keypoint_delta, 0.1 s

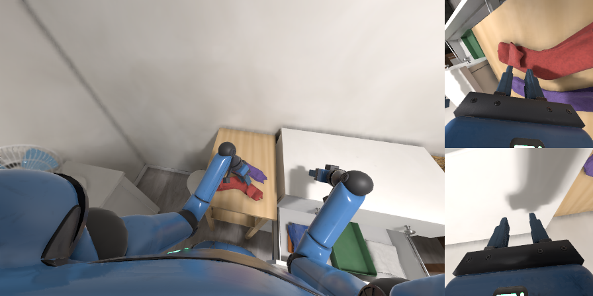R 430 597 324, 12 81 57, -98 0 21, 44. L 118 687 335, 44 88 -18, -64 45 62, 27. Base. Head 11 52. Camera 1054, 0 78 62, 100 0 0

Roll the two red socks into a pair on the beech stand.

R500500500 L516495482475509530486518522 B500500500
